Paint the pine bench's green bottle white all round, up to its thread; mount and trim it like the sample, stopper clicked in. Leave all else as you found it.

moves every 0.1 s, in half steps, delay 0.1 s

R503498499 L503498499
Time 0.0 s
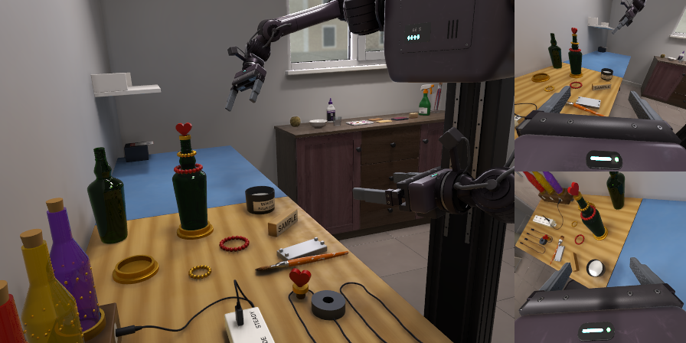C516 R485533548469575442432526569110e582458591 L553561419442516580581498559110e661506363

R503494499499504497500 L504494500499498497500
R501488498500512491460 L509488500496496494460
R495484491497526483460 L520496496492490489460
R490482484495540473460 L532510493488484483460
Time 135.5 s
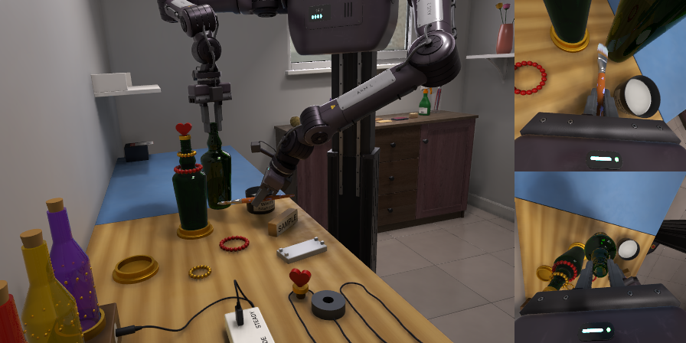C516 R467547515500600501582499557026e437453576 L494597499446579528520480596010e596505460

R503496499497538501500 L502502501
R502496501497528501500e501496498 L503480499
L503464499
L503460499
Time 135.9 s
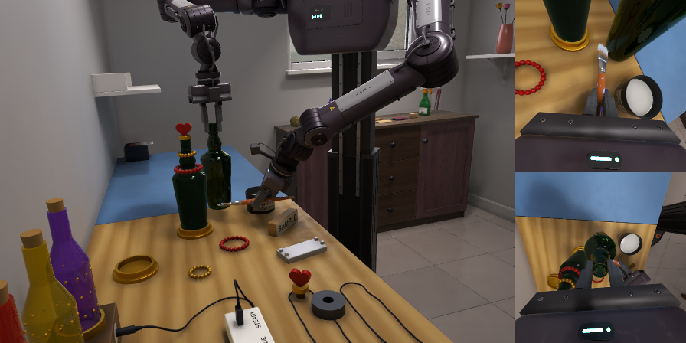C516 R467547515500600501591500540026e437452576 L493596498446580528520480596010e595506460

R504496500 L503460499
L503458499
L503458499
L503460499
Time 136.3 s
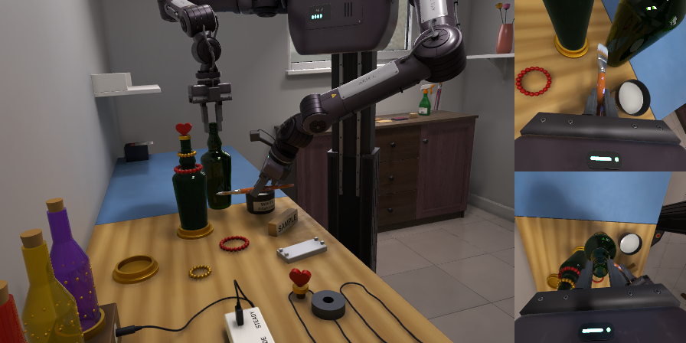C516 R467547515500600501591500541026e437452576 L493588498446580528520480596010e597503457

L503458499
L502458501
L503460499
L502460501
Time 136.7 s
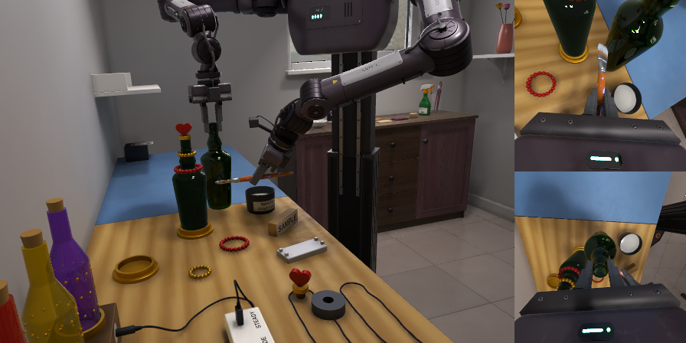C516 R467547515500600501591500541026e437452576 L493579497446580527519480596010e599500454

L502458501
L503458499
L503460499
L502460501
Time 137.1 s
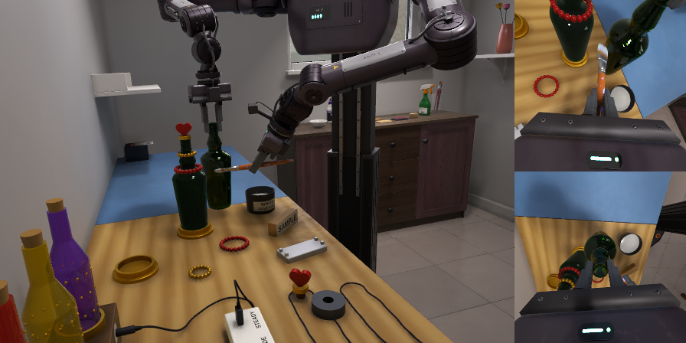C516 R467547515500600501591500541026e437452576 L493570497446580527519480596010e600497451

L503464504
L503478504
hold
hold
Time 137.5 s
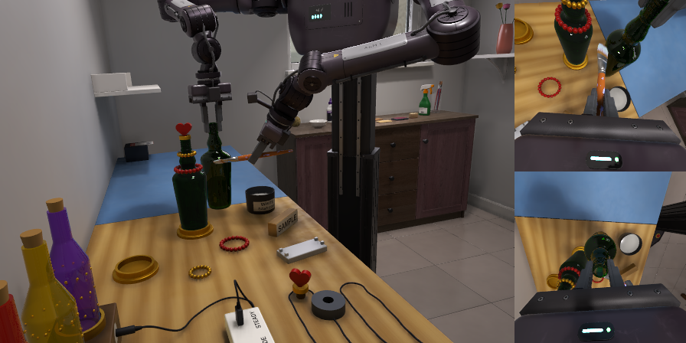C516 R467547515500600501591500541026e437452576 L493565496446580527519480596010e600494450

hold
hold
hold
hold
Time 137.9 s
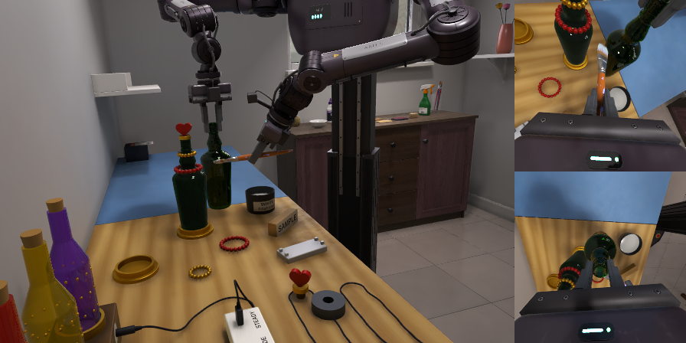C516 R467547515500600501591500541026e437452576 L493565496446580527519480596010e600494450

R504496500497522501500
R504496500497538501500 L502502505
R503496499498528499500 L502516505
L504530506
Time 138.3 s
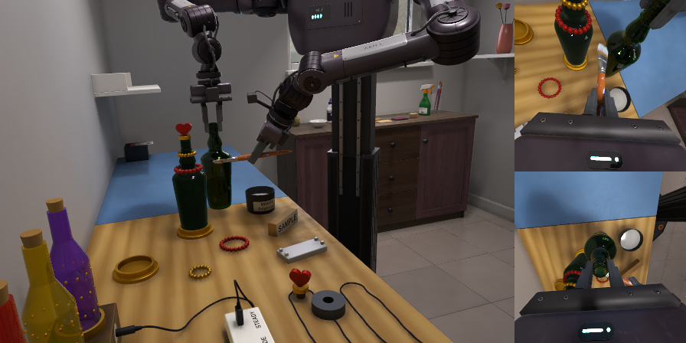C516 R467547515500600501597500525026e437452576 L493565496446579527519480596010e600494450

R503494499497502501500 L504538506
R503494499 L503540508
L503542508
L503540508
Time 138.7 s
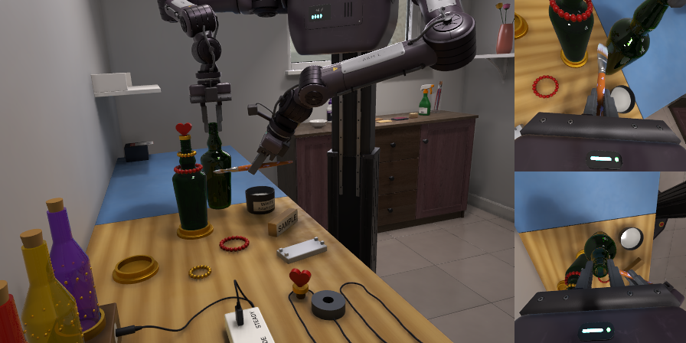C516 R467547515500600501597500523026e437453576 L493573497446579528519480596010e599497452

L504540506
L504540506
L503540508
L503540508
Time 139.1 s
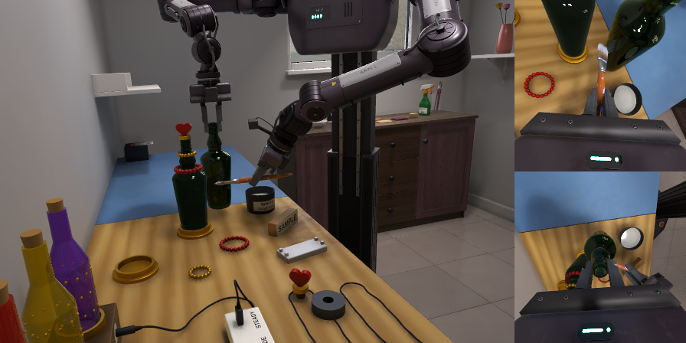C516 R467547515500600501597500523026e437453576 L493582498446579528520480596010e598500454

L504538506
L504538506
L502538505
L502538505
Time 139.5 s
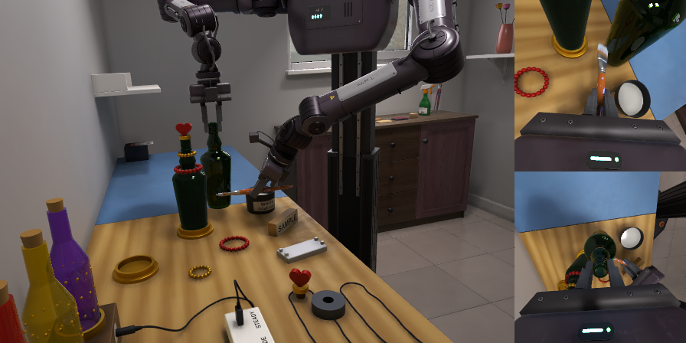C516 R467547515500600501597500523026e437453576 L493591499446579528520480596010e596503458

L502536505
R504496500498506499500 L502534505
R504496500498534499500 L503520504
R504496500498556499500 L505504503
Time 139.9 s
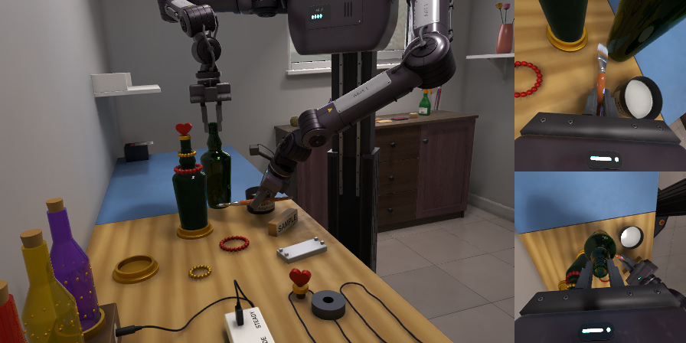C516 R467547515500600500598500518026e438453577 L493599500446579528520480596010e594506461

R503496499497542501500 L505482498
L505466498
L503458499
L503458499
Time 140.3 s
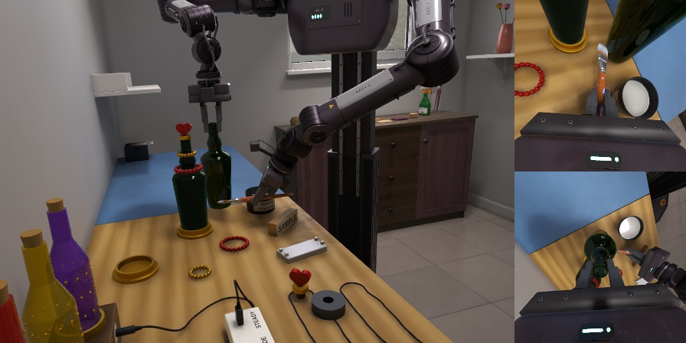C516 R467547515500600500600500493026e438453577 L493595500446580528520480596010e595505460

L502458496
L503458499
L503458499
L503460499
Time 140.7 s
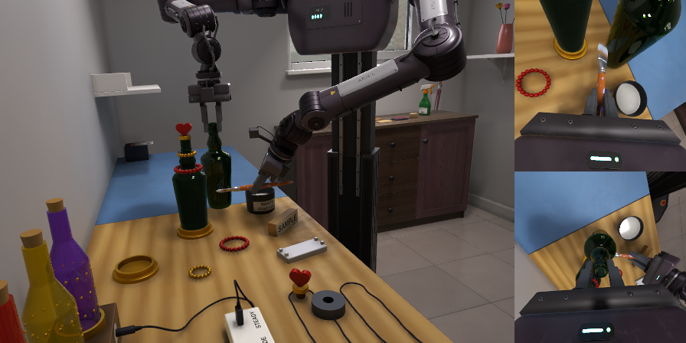C516 R467547515500600500600500494026e438453577 L493586499446580528520480596010e597502457

L503460499e509492491
L504458500
L505458498
L503458499
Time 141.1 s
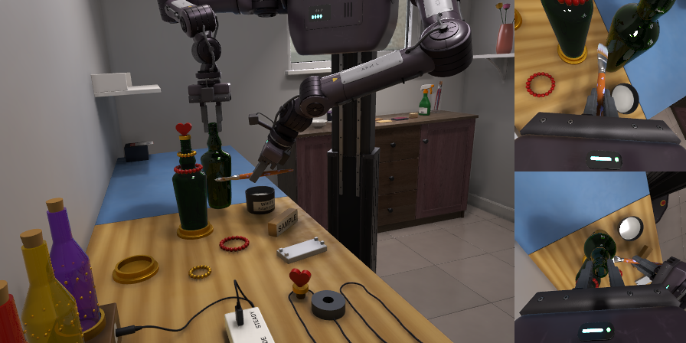C516 R467547515500600500600500494026e438453577 L493577498446580527519480596010e599500454

L503460499
L503460499
L503460499
R504496500498504499500 L502464501
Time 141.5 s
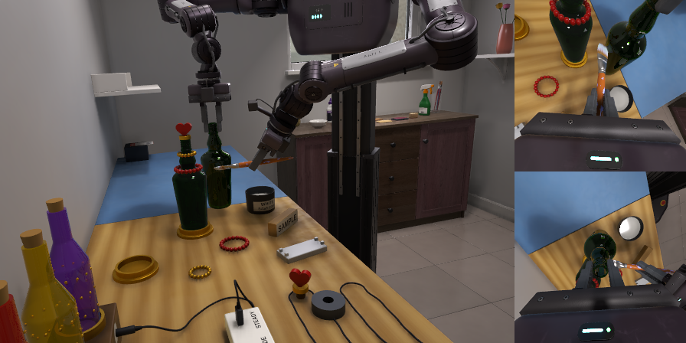C516 R467547515500600500600500494026e438453577 L494569497446580527519480596010e600497451

R504496500498522499500 L503478504
R504496500498536499500
R503496499497526501500 L504512506
R503496499497510501500 L504528506
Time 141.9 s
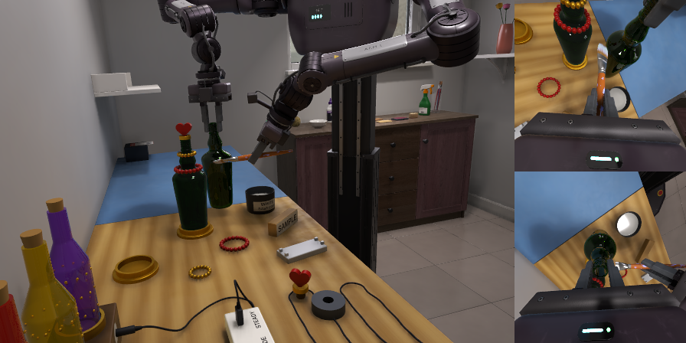C516 R467547515501600500597499477026e438453577 L493565497446580527519480596010e600495450

L505538509
L505540509
R503494499 L502540510
L502540510
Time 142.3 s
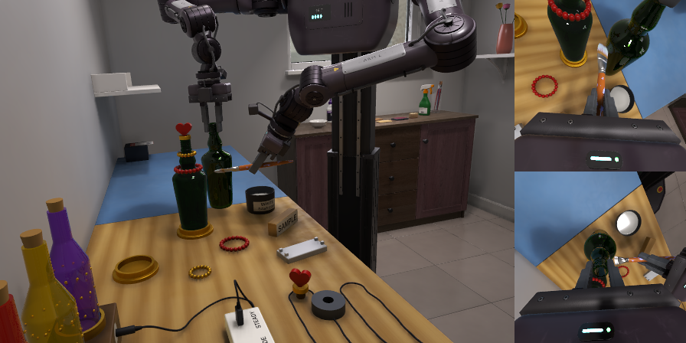C516 R467547515500600500597500475026e438453577 L493573498446579527519480596010e600498452

L503542508
L503540508
L503540508
L503540508
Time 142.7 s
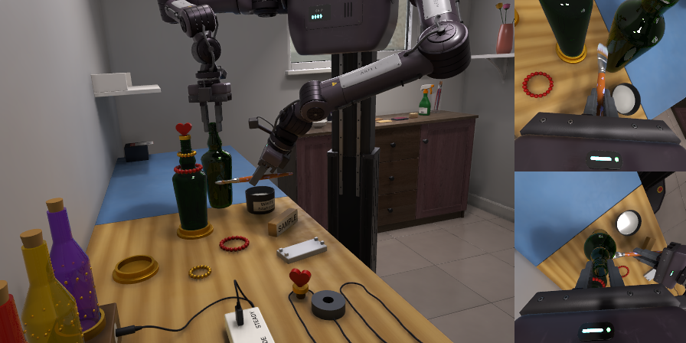C516 R467547515500600500597500475026e438453577 L493582499446579528520480596010e598501455

L503540508
L503538508
L502538505
L502538505
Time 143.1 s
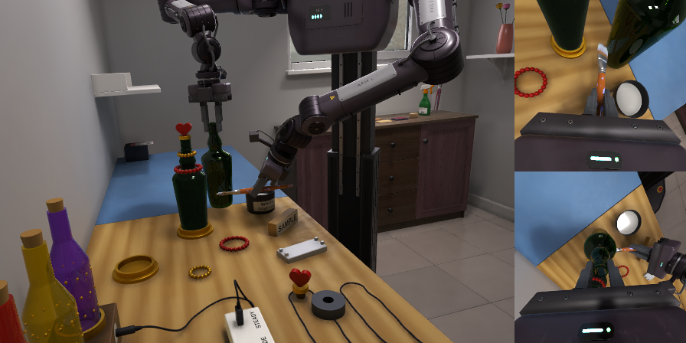C516 R467547515500600500597500475026e438453577 L493591500446579528520480596010e597504458

L501538507
L504534506
L506520492
L510502474
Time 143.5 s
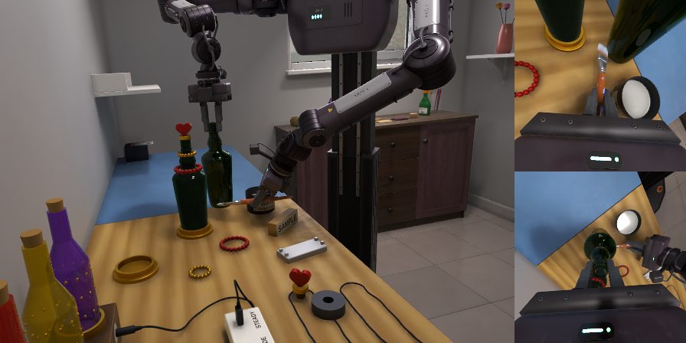C516 R467547515500600500597500475026e438453577 L493599501446579528520480596010e594507462

L513468464
R504496502502500501500 L518440467
L547442485499500497500
R504496502502496501500 L576460512499502493500
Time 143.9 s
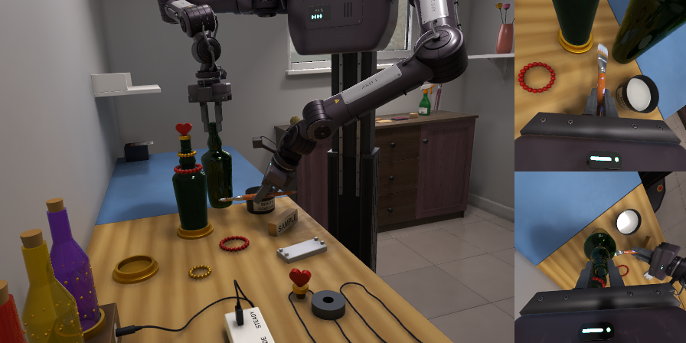C516 R467547514500600500597500475026e438453577 L496591494446580528520480596010e598503457

R504496502500474500500e497494492 L578472537496508485500
R504496502500446500500 L562476552495516478500
R501496503500420500500 L540478556493520472500
R501496503500402500500 L525480554494522471500
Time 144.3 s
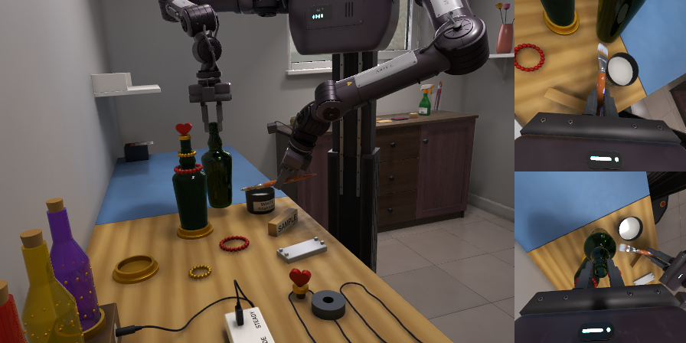C516 R467547514500600500600500504026e438453577 L511585502459586529525480595010e605499453

R500496500500394500500 L516486550492520470500
R502496501502392501500e499494488 L513494542490518469500
R506496501501392503500 L508512530490512471500
R506496501500392500500 L500526518489506472500
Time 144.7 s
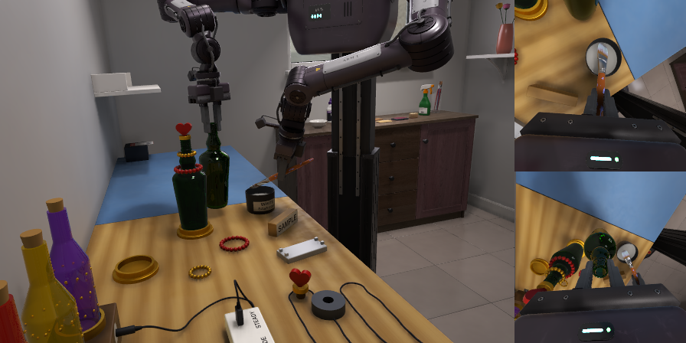C516 R467547515500600501567500575026e438452576 L514583512484595527534479592010e589497455

R505496503500392500500e501498498 L498526513490502480500
R502494501500394500500 L497518507493500488500
R503494499500394500500 L502508501498498499500
R504496500500392500500e501496498 L507496499502496510500
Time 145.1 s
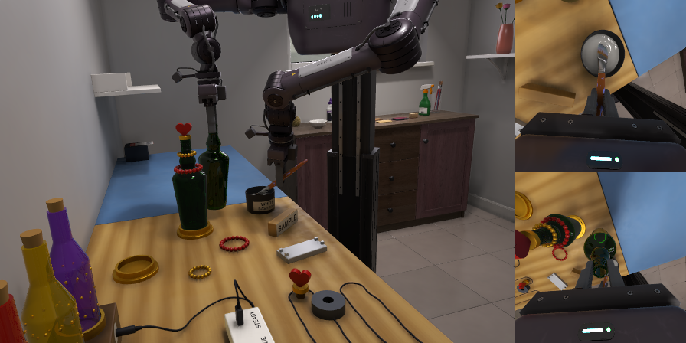C516 R467547515500600500491500600026e437452576 L513588514497598522532481593010e576498462

R506496501499392502500 L512490497507494519500
R504494500499396502500 L513486495510490525500
R504496502500410500500e501494498 L513484495511488528500
R503496504500430500500 L512484497511490528500
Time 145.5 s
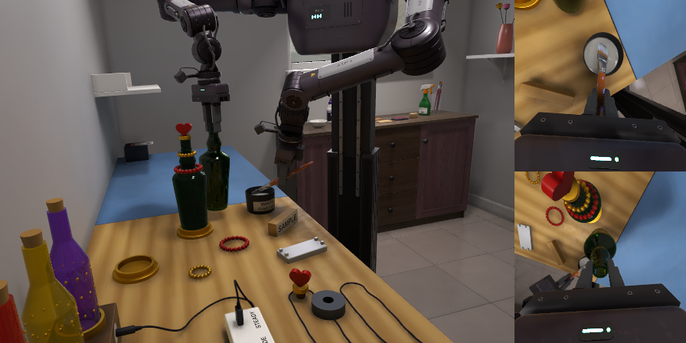C516 R467547514500600500423500564026e437452576 L515586513481595526529480594010e586499457

R501496503499462502500 L510486498508492521500
R501496503499488502500 L507490499504494515500
hold
R502496501500500500500
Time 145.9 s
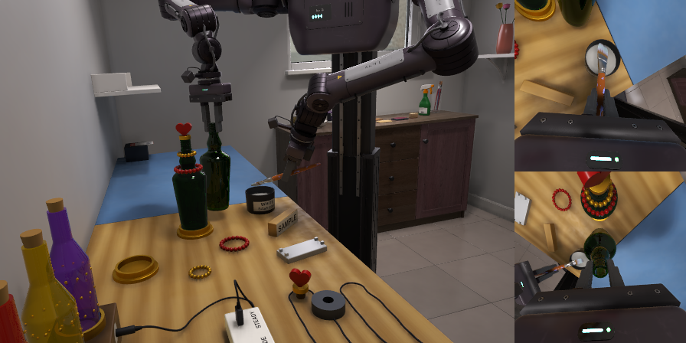C516 R467547515500600500410500543026e438451576 L516584512467590529527479594010e600499453

hold
hold
hold
hold
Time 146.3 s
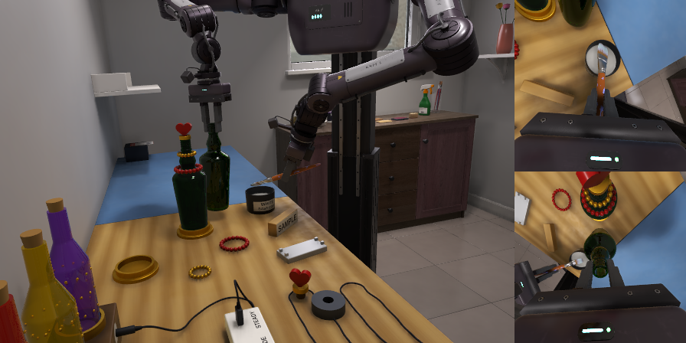C516 R467547514500600500410500543026e437451576 L516584512467590529527479594010e601499453

hold
hold
hold
hold
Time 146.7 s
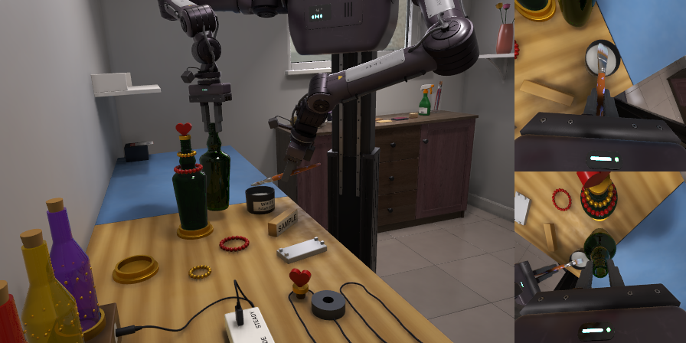C516 R467547515500600500410500543026e437451576 L516584512467590529527479594010e601499453

hold
hold
L497502488502498505500
L490506471502494510500
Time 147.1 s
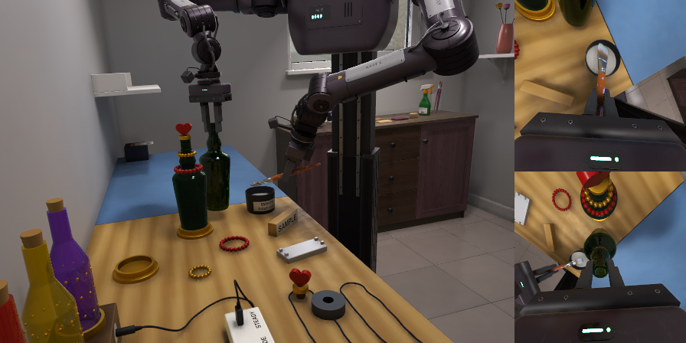C516 R467547515500600500410500543026e437451576 L516584512466589529527479594010e601499453

L477512447505488518500
L460514426504484524500
L440512427504486524500
L420510440503492517500
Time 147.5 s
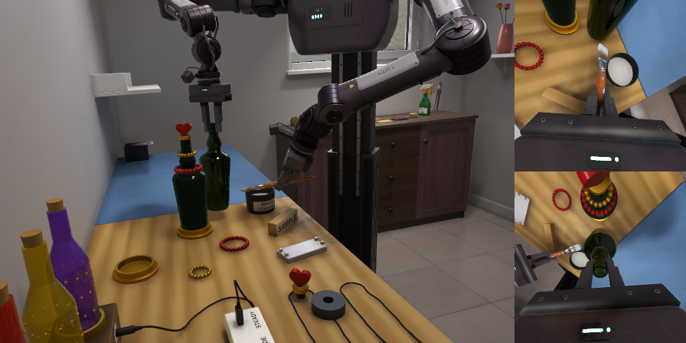C516 R467547514500600500410500543026e437451576 L509587499452583528521480596010e607499453

L413518459501496512500
L419532475
L454546498
L488548516499500502500
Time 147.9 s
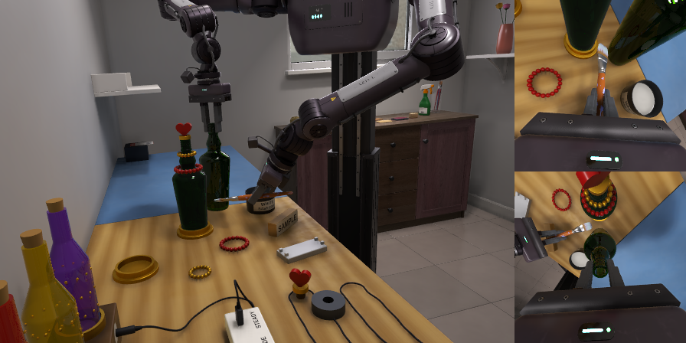C516 R467547514500600500410500543026e438451576 L490592491445579528520480596010e596502456

L505534527
L506510525
L505484518
L503466508
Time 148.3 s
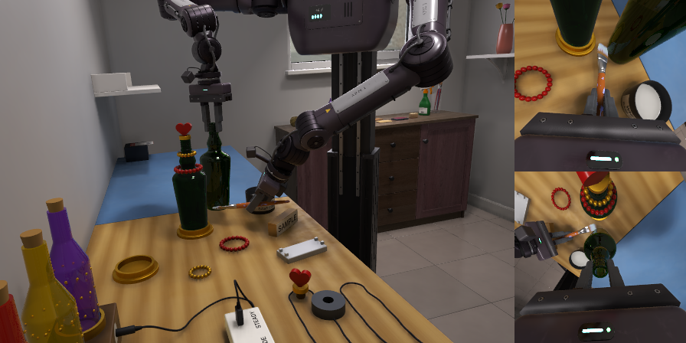C516 R467547515500600501410500543026e437451576 L490598496445579527520480596010e592505461

L501458503502502501500
L504458502
L505458503
L505458503
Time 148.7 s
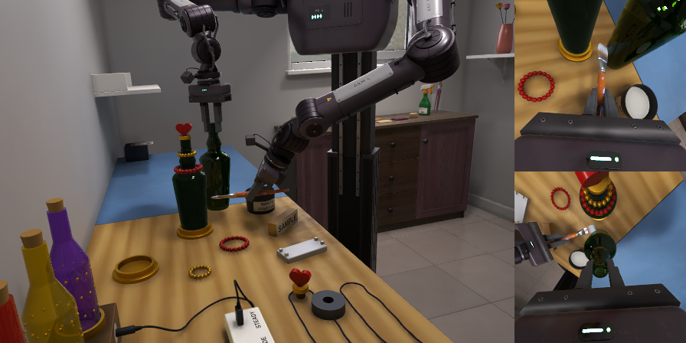C516 R467547515500600501410500543026e437451575 L490590496445579527519480596010e594503458

L504458502
L502458501
L502460501
L504460502
